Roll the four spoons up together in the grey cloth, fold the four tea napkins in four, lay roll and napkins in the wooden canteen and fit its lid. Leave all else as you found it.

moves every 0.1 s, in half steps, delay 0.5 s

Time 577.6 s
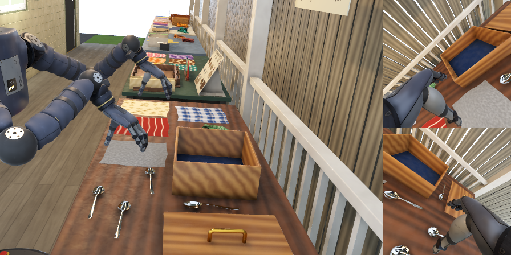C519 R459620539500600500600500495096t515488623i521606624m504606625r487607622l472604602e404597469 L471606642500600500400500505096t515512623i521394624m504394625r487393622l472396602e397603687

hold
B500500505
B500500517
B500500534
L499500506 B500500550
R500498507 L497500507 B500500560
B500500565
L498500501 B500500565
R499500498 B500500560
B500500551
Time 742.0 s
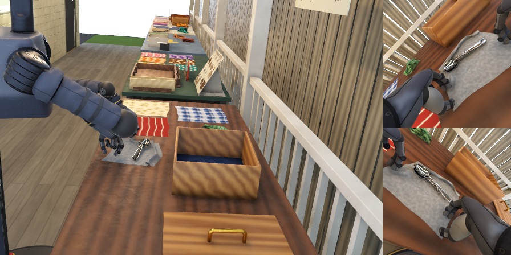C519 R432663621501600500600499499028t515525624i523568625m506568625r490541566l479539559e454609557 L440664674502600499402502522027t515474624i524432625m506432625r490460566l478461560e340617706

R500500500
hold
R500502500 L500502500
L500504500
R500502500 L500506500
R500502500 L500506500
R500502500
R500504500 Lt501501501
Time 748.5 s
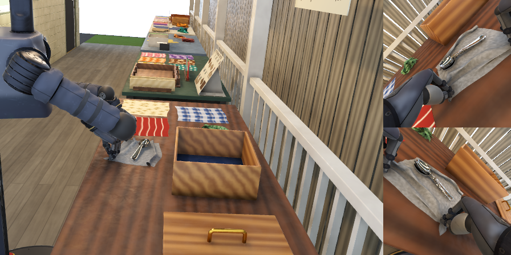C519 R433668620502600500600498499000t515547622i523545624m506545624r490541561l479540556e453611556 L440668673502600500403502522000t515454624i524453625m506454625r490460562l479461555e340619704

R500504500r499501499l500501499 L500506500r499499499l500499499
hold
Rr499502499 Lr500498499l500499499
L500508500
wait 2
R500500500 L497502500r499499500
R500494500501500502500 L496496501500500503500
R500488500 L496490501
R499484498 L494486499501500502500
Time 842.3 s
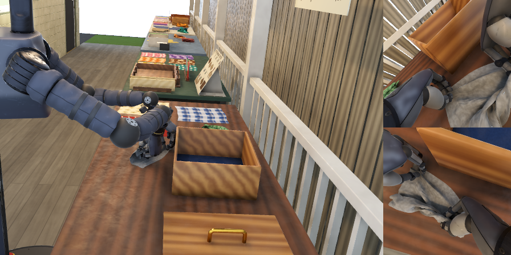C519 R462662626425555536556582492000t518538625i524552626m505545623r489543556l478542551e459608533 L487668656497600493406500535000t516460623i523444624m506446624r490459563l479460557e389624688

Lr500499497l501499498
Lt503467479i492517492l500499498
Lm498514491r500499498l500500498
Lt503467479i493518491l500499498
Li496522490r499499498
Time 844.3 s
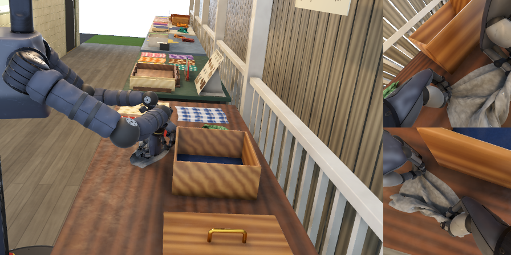C519 R462662626425555536556582492000t518538625i524552626m505545623r489543556l478542551e459608533 L486668656497600492407500536000t517453621i522442626m506451622r490457556l478458551e389624689

L483480504494496495500
L482480503494496495500
L485482503494496495500m499509495
L491490501m500504499
Lm500501500
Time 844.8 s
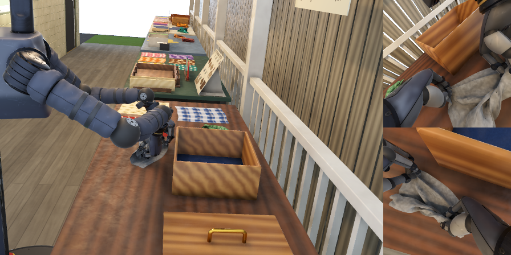C519 R462662626425555536556582492000t518538625i524552626m505545623r489543556l478542551e459608533 L484663657501599487406505533000t519452621i522441626m506452622r490457556l478458551e384624691

Lm500501500
Lt502473482
hold
hold
hold
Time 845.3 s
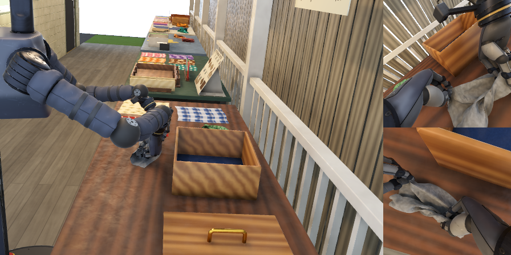C519 R462662626425555536556582492000t518538625i524552626m505545623r489543556l478542551e459608533 L480658658506598482405511529000t519449620i524440626m505463615r490457556l478458551e378625694

hold
Lt502473482
Li494527488
L496496501499498498500m500502499
L487488502497496495500t504475483i494528488m500503499
L479482505493494493500t504481487i495520490
L475478506493494493500
L472480505493494493500t505481486m499504497
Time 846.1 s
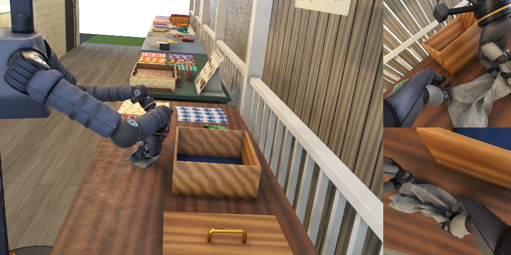C519 R462663626425555536556582492000t518538625i524552626m505545623r489543556l478542551e459608533 L480658658506598482405511529000t519447619i525440627m505463616r490457556l478458551e378625694

L480486502495496493500
Lt505481486
hold
hold
Lt503488493i497513493m499500500r500499498l499499498
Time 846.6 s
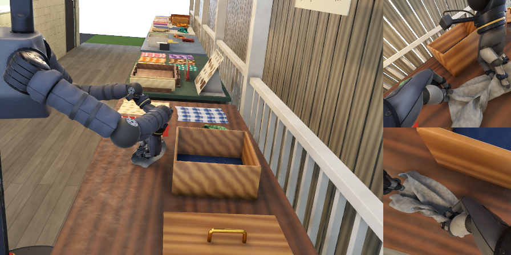C519 R462663626425555536556582492000t518538625i524552626m505545623r489543556l478542551e459608533 L475653659512597478405517524000t515439616i523451623m505462617r490457556l478458551e372625696

L503500498501502502500t502492496i499510494m499497501r500499499l500500499
L513500493505504507500t499510504i502498497m500485504r500501504l500501501
L521500492508506511500t498531509i503485500m500475506r500502508l501503505
L525502490509508513500t498535510i501479502m498473506r500503511l501503509
L525504490508508511500t498534509i502480503m499479504l501502507
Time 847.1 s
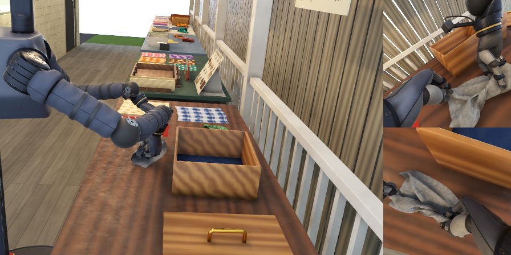C519 R462663626425555536556582492000t518538625i524551626m505545623r489543556l478542551e459608533 L473652659514596476405520523000t516439616i523450624m505463617r490457556l478458551e368625697

L523504491507506510500t498529506m499485503
L520508493506504508500t499511501i500496501m501495501l501500502
L515514494505504507500t500503500i499500501
L511520495i498501501m502500501
L507522495
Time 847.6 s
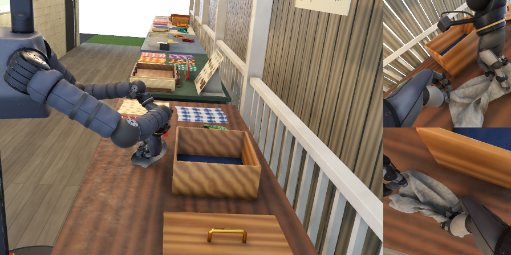C519 R462663626425555536556582492000t518538625i524551626m505545623r489543556l478542551e459608533 L478653657505598482405510529006t514459623i526437623m504439622r490460564l478461556e376624696

L502524496t501499499i499501500
L502522499502500499500
L502522499t502499499i499501501m501501501
L500522500
L500522500
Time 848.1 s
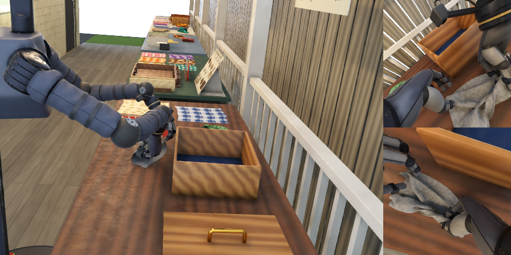C519 R462663626425555536556582492000t518538625i524551626m505545623r489543556l478542551e459608533 L482656655499599485405503532031t513476626i526430625m504430624r490460566l479461559e385623693

L500520500
L499512498
L499504498
L500500500
hold
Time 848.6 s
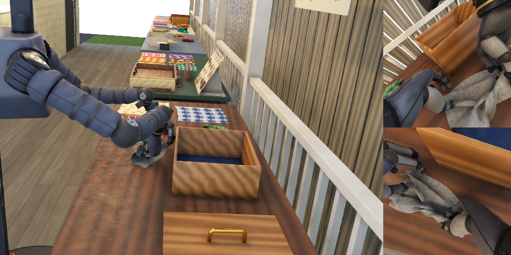C519 R462663626425555536556582492000t518538625i524551626m505545623r489543556l478542551e459608533 L483663655499599486405504532028t515475625i524431626m506431625r490460566l479461559e384624691

L500500500
hold
Lt500494500i500506500m500505500
hold
Li500507500m500506500
Lt500495500i500507500m500506500
Lt500495500i500506500m500506500
Lt500495500i500507500m500506500
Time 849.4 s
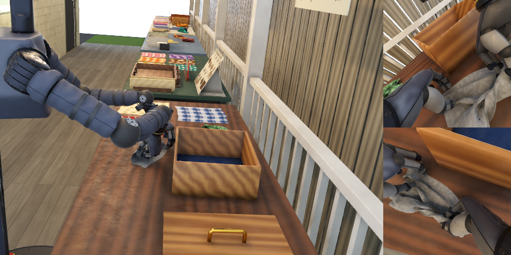C519 R462663626425555536556582492000t518538625i524551626m505545623r489543556l478542551e459608533 L483666655499599486405504532028t515475625i524432626m506432626r490460566l479461559e384625690

Lt499495500i500507500m500506500
Lt499495500i500507500m500506500
Lt500495500i500508499m500506500
Lt500494499i500507498m500506499
Lt500493499m500506499
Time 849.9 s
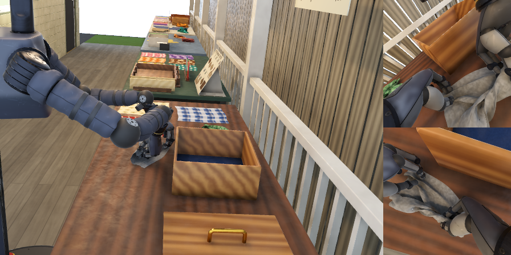C519 R462663626425555536556582492000t518538625i524551626m505545623r489543556l478542551e459608533 L483666655499599486405504532009t516466625i524442626m506441626r490460566l479461559e384625690

Lm500505499
Lt501494499i498504499m500503499
Lt501488496i497506498m499506497r500500498l500500499
Lt502482493i496508496m499508495r500500497l500500497
Lt502481493i496509496m499509495l501500497
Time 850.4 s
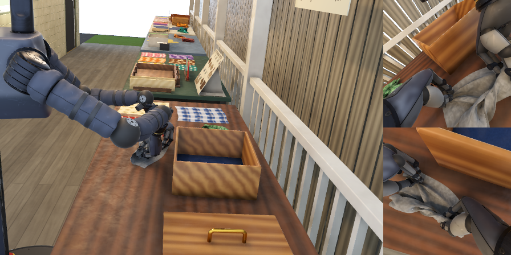C519 R462663626425555536556582492000t518538625i524551626m505545623r489543556l478542551e459608533 L483666655499599486405504532000t515461625i525450626m506449626r490460566l479461559e384625690

Lr500500497
Lr500500497l501499498
Ll500500498
Lr500500497l500500498
Lr500500497l500500498
Ll500499498
Lr500499497l500499498
hold
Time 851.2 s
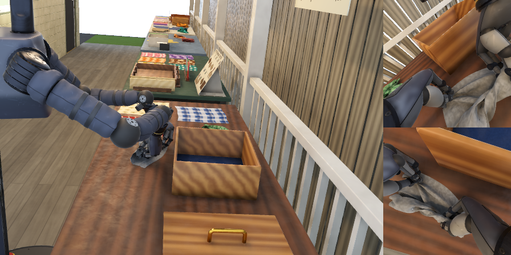C519 R462663626425555536556582492000t518538625i524551626m505545623r489543556l478542551e459608533 L483666655499599486405504532000t514461625i523452625m506450626r490460562l479460555e384625690

Ll500499499
Lr500499499l500499499
hold
Lr500499499l500499499
Lr500499499
hold
Lr500498499
L498494501
L496486501496498498500
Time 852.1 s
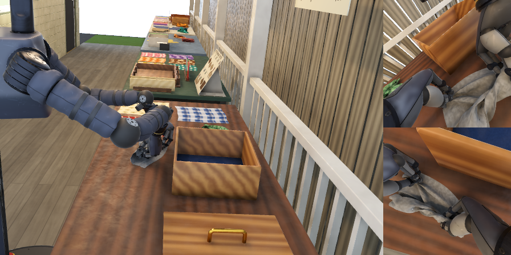C519 R462663626425555536556582492000t518538625i524551626m505545623r489543556l478542551e459608533 L483666655499599486405504532000t514461625i523452625m506450626r490459557l478459551e384625690

L494480502495496496500
L491478504497496495500
L487478507495498493500
L486478505495498493500
L485478503495496493500
L485480506495496493500
L488486504
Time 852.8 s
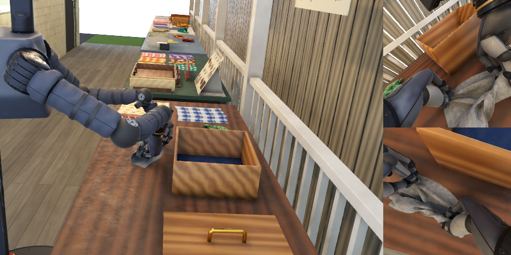C519 R462663626425555536556582492000t518538625i524551626m505545623r489543556l478542551e459608533 L482662655501599484405506531000t514461625i523452625m506450626r490457556l478458551e383625691

hold
L499500498500500500500
hold
hold
hold
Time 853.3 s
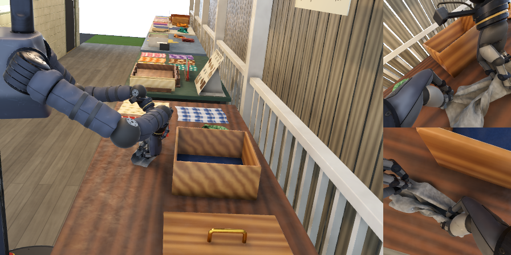C519 R462663626425555536556582492000t518538625i524551626m505545623r489543556l478542551e459608533 L478657657508598480405513527000t514461625i523452625m506450626r490457556l478458551e376625694

L488492504498498497500
L477484506495494493500
L471482508493494490500
L469482508492494489500
L466488507492494489500
L465494506492494489500
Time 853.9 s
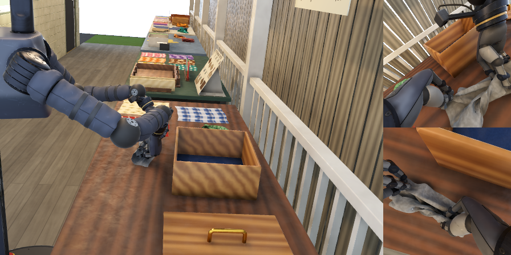C519 R462663626425555536556582492000t518538625i524551626m505545623r489543556l478542551e459608533 L478656657508598480405513527000t514461625i523452625m506450626r490457556l478458551e376625695

L463498507491494487500
L462500505492494486500
L464506504494494485500
L465510503494494485500
L465514503497496485500
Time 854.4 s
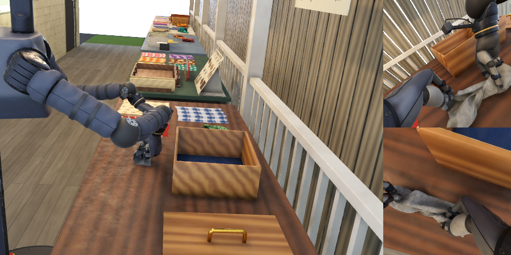C519 R462663626425555536556582492000t518538625i524551626m505545623r489543556l478542551e459608533 L471652658518595474405524521000t514461625i523452625m506450626r490457556l478458551e364626698

L468518503498496487500
L471522504498496487500
L472524503499498488500
L477524502499500491500
L483520500500500493500
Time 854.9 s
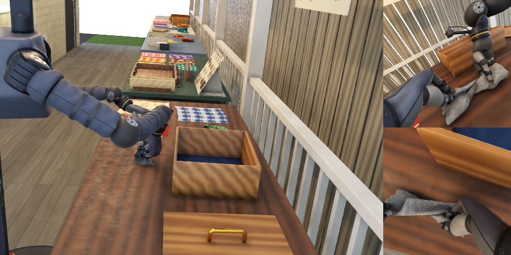C519 R462663626425555536556582492000t518538625i524551626m505545623r489543556l478542551e459608533 L462653660531590470408536514000t514461625i523452625m506450626r490457556l478458551e347626699

L490512500499500496500
hold
hold
hold
R500500497t499516494i498490496m501498498r500500501
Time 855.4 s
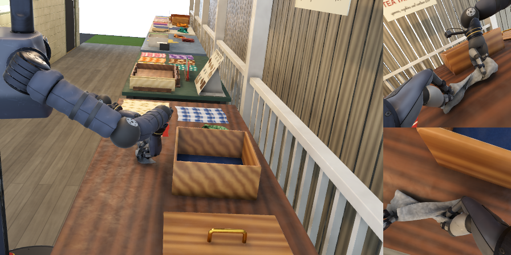C519 R462663626425555536556582492000t518538625i524551626m505545623r489543556l478542551e459608533 L453658660543584469413548510000t514461625i523452625m506450626r490457556l478458551e335624698

R501500494500500497500t498504497i500501499m501508501r500500503l501498503
R503500490500500493500t498491499i501512500m501520502r500498507l501498506
R504498485500502493500t497487500i499517500m500521502r500498508l501498507
R503498480500502493500t498485501i500519499m500518501
R505498479500500493500t499491501i498515497m500508501r500498503l500499503
R505498479500500493500t500497500r500500502
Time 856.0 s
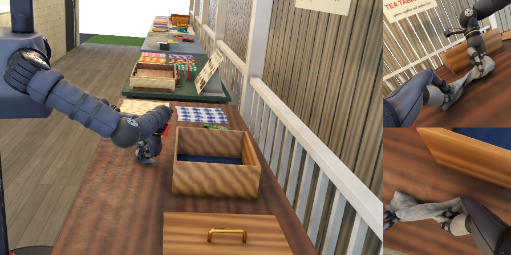C519 R462663626425555536556582492000t518538625i524551626m505545623r489543556l478542551e459608533 L452660661545583468414550510000t514461625i523452625m506450626r490457556l478458551e334623699

R506496478499500491500i499503498r500500502l500500501
R507490483498500487500i500497501m500502500
R510482486497500482500i501495501
R510476493496496478500i501496501
R511472502496494474500m500499499
